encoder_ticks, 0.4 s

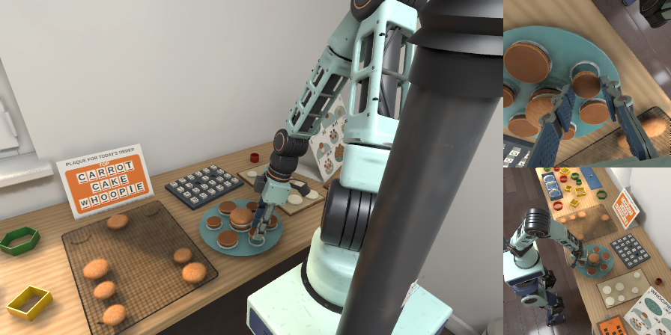R joints 55 29 35 140 -8 13 -76, 349 -57 64, 13 22 -97, -86 50 -1, 40. Torso joints 425. Base. Camera -157 360 647, 69 -53 -50, -59 -80 3
2677,2382,2449,3645,1956,2196,1183,40,425,0,0,2048

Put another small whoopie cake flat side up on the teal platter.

2633,2419,2400,3641,1935,2154,1195,39,425,0,0,2048
